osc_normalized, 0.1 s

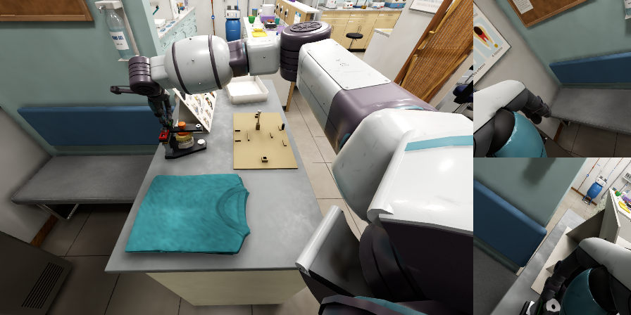R 830 -325 141, 1 1 -100, 74 -67 0, 13, tips 21 40 152, 34 71 154, 9 76 154. L 721 174 468, 1 0 -100, -100 0 -1, 119, tips 22 14 152, 30 -130 154, 6 -130 154. Base. Head -47 45. Camera 168 -60 571, 48 -51 -71, -73 -68 0

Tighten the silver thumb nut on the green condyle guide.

[0.006, 0.002, -0.001, 0.009, -0.006, -0.323, 0.99, 0.000, 0.000, 0.000, 0.000, 0.000, 0.000, 0.000, 0.000, 0.000, 0.000, 0.000, 0.000, 0.000, 0.000, 0.000, -1.00, 0.000, 0.000, 0.000, 0.000, 0.000, 0.000, 0.000, 0.000, 0.000, 0.000, 0.000, 0.000, 0.000, 0.000]
